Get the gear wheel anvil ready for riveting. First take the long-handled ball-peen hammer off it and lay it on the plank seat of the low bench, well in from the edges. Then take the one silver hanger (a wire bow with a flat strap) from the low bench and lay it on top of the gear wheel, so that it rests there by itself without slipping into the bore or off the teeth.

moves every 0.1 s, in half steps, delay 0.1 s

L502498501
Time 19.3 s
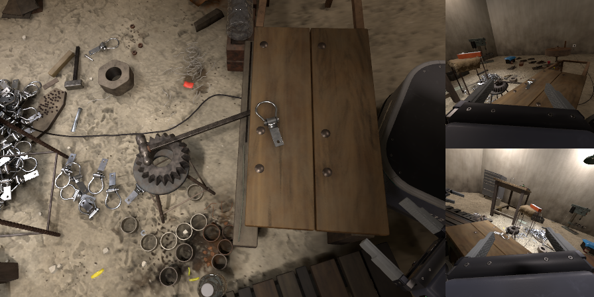C569 R600622407412507452454461580110e663544457 L563647270436507577577519562110e599565227

L496500502498502499500
R502498501 L490502505496502495497
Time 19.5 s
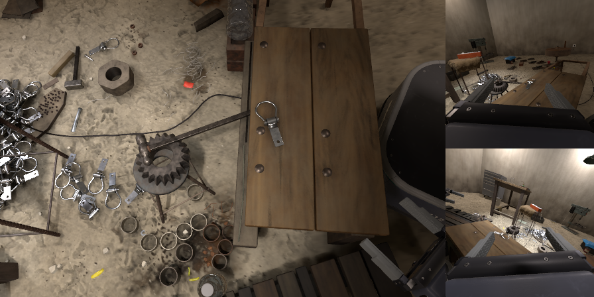C569 R600622407412507452454461580110e663544457 L563647270436507577577518562110e599565227

L478506512491504487500
L465508518486508481497
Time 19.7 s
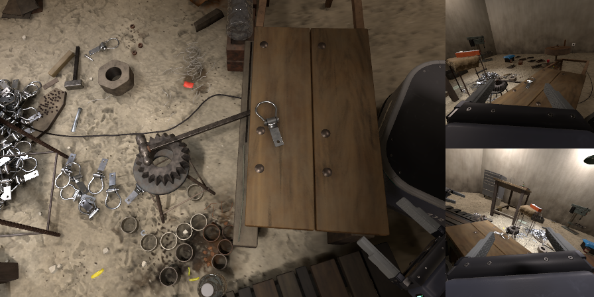C569 R600622407412507452454461580110e663544457 L562648271438511577578517560107e598564227

L454512523481510478500
L447514528478508474497
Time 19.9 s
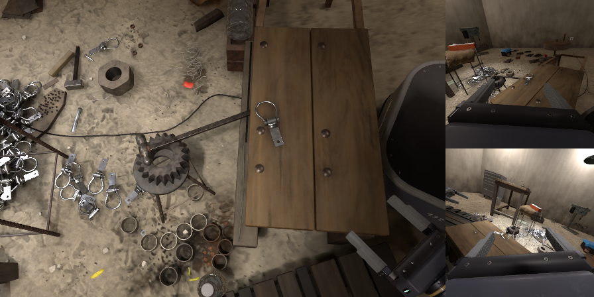C569 R600622407412507452454461580110e664544456 L558649272440517578580516557104e594561231

L440514531477506473500
L435514532474504474496
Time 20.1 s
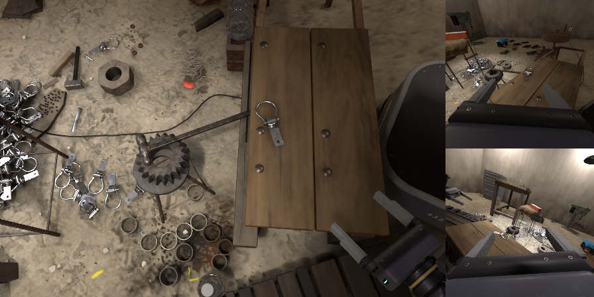C569 R600622407412507452454461580110e664544456 L551651276447532578584511553101e590556235

L431514534472500473500
L426514538471496475496
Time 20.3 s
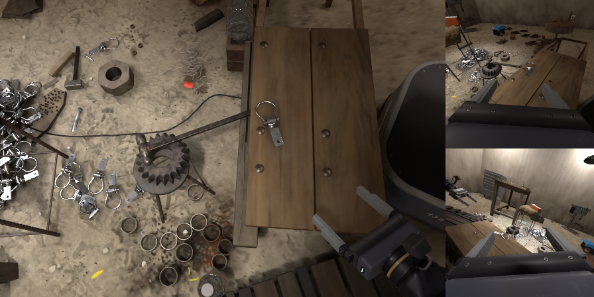C569 R600622407412507452454461580110e664544457 L543653280451545575586508551097e586551241

L421512542472492477500
L416510544472488477495
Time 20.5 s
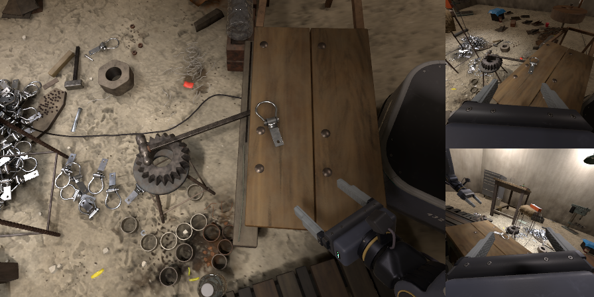C569 R600622407412507452454461580110e664544456 L535654284455557569585505552093e582547248

L414508545472482480500
L412506549472478485496
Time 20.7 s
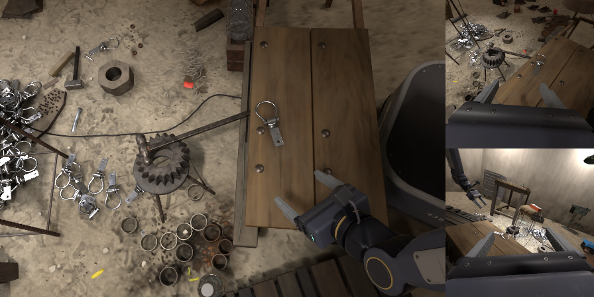C569 R600622407412507452454461580110e664544456 L525656289457567560583503556088e578543255

L413504551475474487500
L413502551479470492496
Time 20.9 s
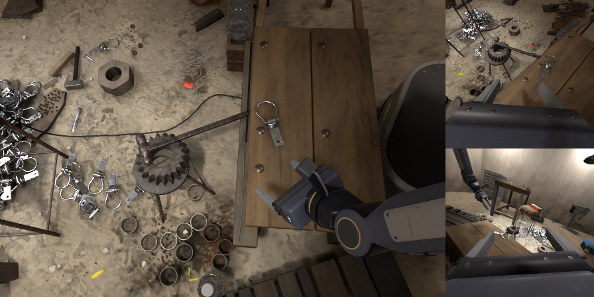C569 R600622407412507452454461580110e664544456 L515656295456575549578504562084e574541263

L416498554482466495500
L419496553485464498496
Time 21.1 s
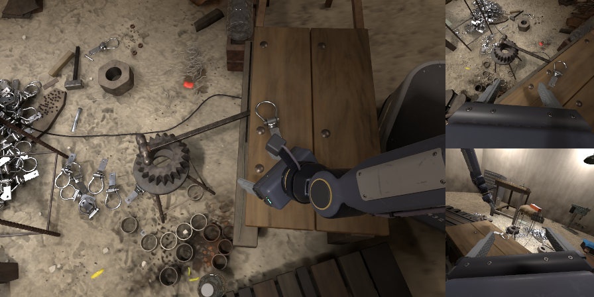C569 R600622407412507452454461580110e664544456 L506657300453580539571507571080e571541270

L422496552488464500500
L432496547492466502500e475532510
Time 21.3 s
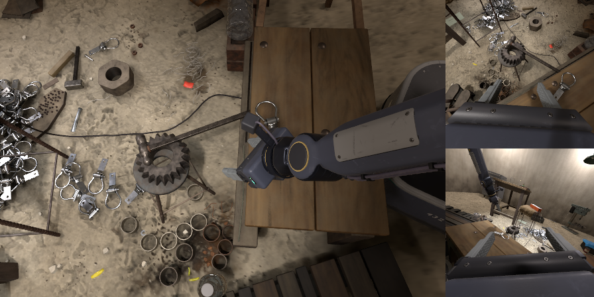C569 R600622407412507452454461580110e664544456 L497656306450582528560510579076e567542277

L434494548495464504497e475540498
L434492541497462505500
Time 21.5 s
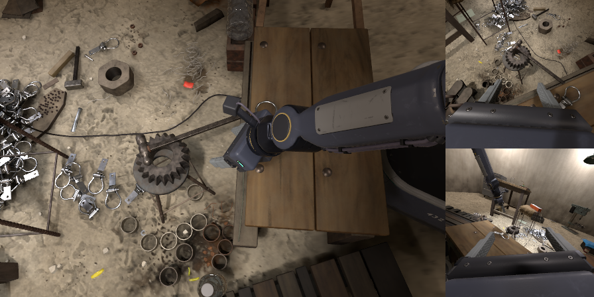C569 R600622407412507452454461580110e664544456 L490656312446582519549513586073e565544280

L434490548497464508497
L440490547499464509500
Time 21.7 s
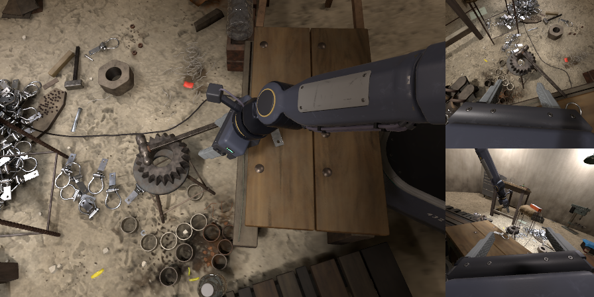C569 R600622407412507452454461580110e664544456 L483655317442581510536514592070e562548282

L442488546502464511497
L445488546504462512500
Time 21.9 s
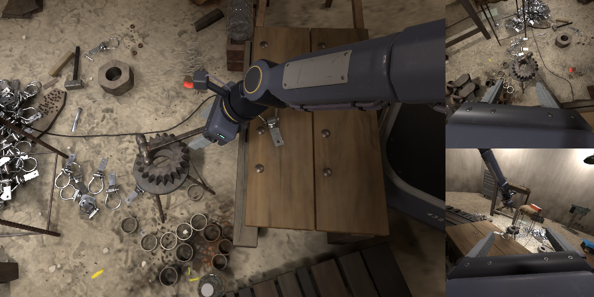C569 R600622407412507452454461580110e664544456 L476654322439579502523515596067e559552288

L449488543506464513500
L453490541506466513500
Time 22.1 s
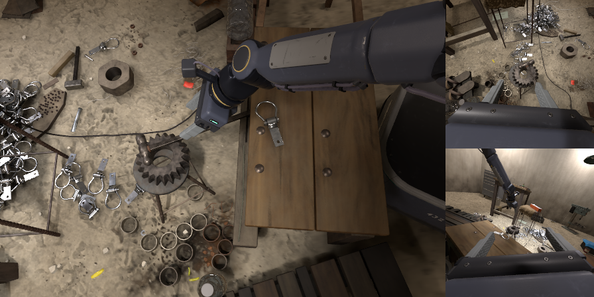C569 R600622407412507452454461580110e664544456 L471653326437577496512514598067e556555294

L454488542508466514495
L458488540509466515500
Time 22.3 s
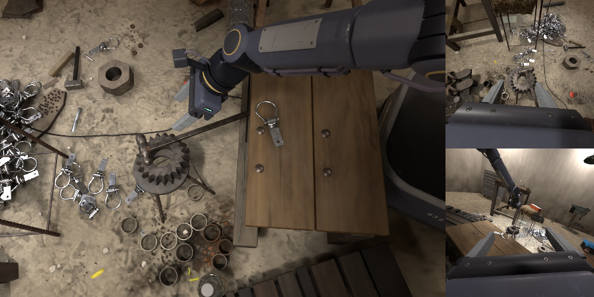C569 R600622407412507452454461580110e664544456 L466652330434574490498512599067e554559301

L460488536509468515500
R501500498 L466490531509472515500
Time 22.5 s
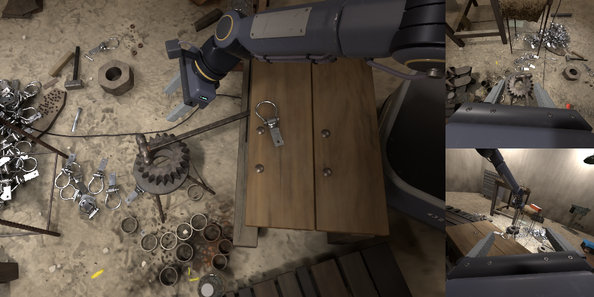C569 R600622407412507452454461580110e664544456 L460651336431570482482507598062e553564307

L475490524509478513500
L484492518505484510500
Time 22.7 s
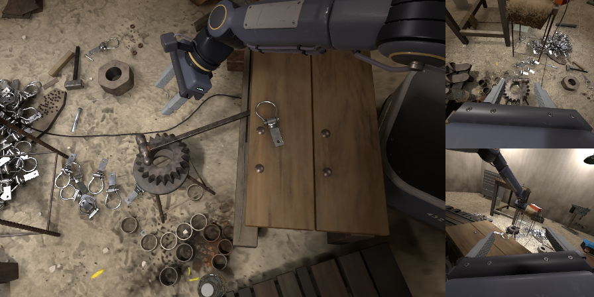C569 R600622407412507452454461580110e664544457 L457650339430568478472503596062e552568312

L491496511503490507497
L496498502501496503497
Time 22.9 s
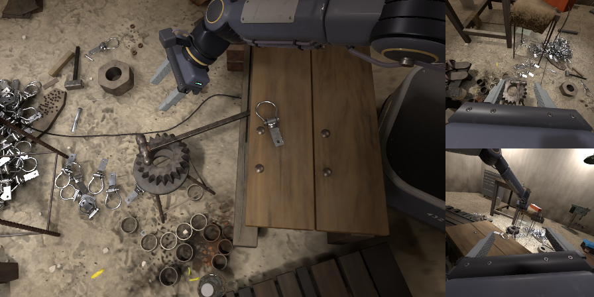C569 R600622407412507452454461580110e664544457 L455650341429566475467500594062e552571315

L500498500500500500497
L500498500500502500497
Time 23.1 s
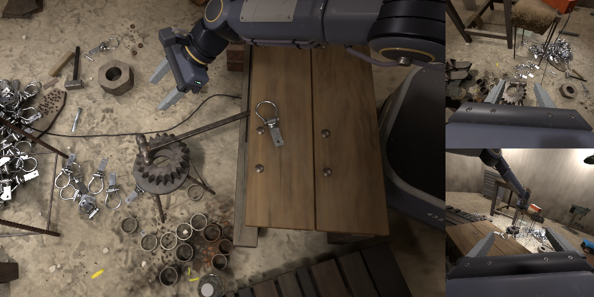C569 R600622407412507452454461580110e664544457 L455650341429566474466500594061e552573316

hold
hold
hold
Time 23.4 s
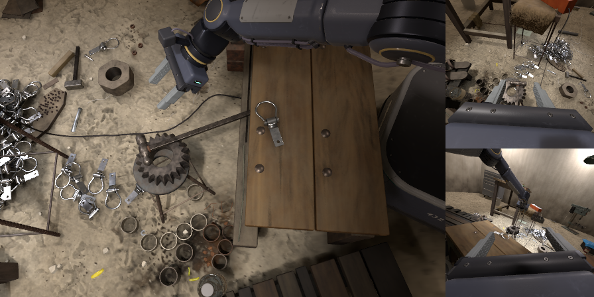C569 R600622407412507452454461580110e664544457 L455650341429566475466500594059e552573316

hold
hold
L501496498
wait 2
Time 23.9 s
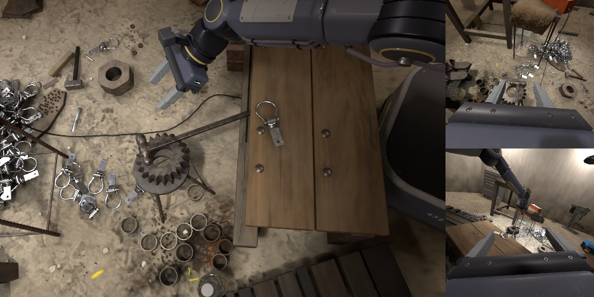C569 R600622407412507452454461580110e664544457 L455649341429566475467500594059e552572316

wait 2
R501508498e500510500 L503506499e500514500
R501520498e500522500 L503518499e500526500
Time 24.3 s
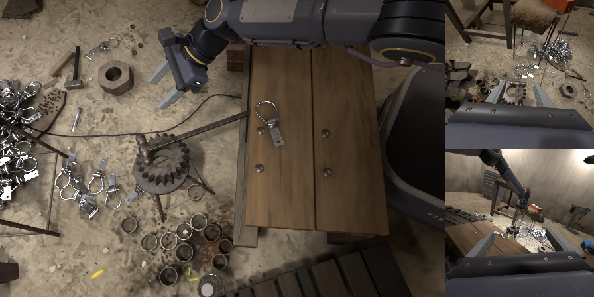C569 R600622407412507452454461580110e664544457 L455649341429566475467500594059e552572316

R502530501e500532500 L501530498e499536502
R502536501e499540502 L500538500e499542502
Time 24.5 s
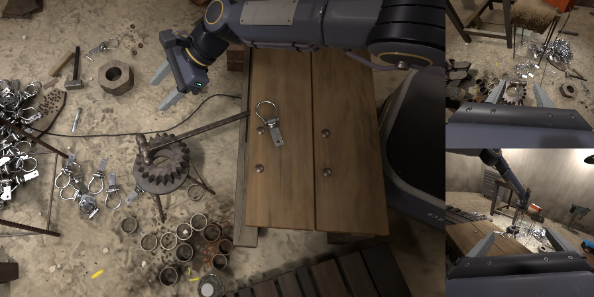C569 R600624407412507452454461580110e664546457 L455651341429566475467500594059e552575316

R501548498e494550506 L502548501e498550503
R501550498e494554506 L501550498e498552503
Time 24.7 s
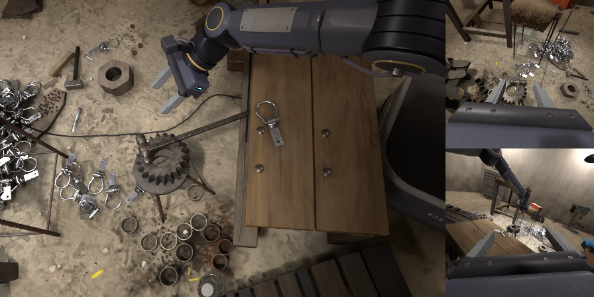C569 R600627407412507452454461580110e664550457 L455654341429566475467500594059e552579316

R500542500e496546502 L501540498e499546502
R501540498e499542502 L501538498e499544502
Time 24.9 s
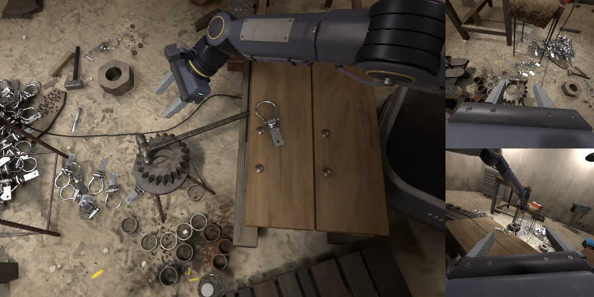C569 R600634407412507452454461580110e663556458 L455662341429566475467500594059e552584316

R501536498e501538498 L501534498e499542502
R503538499e501538498 L500536500e499544502
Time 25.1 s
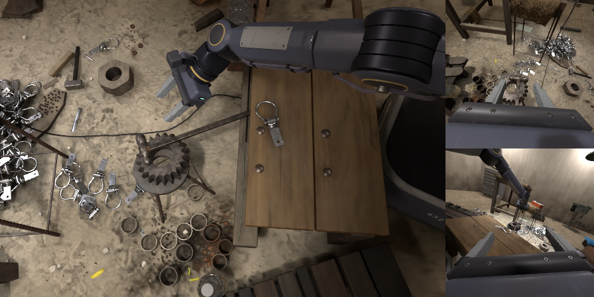C569 R600639407412507452454461580110e663561458 L455666341429566475467500594059e552588316

R502540501e498542499 L502540501e499546502
R500542500e497544501 L503542499e499546502
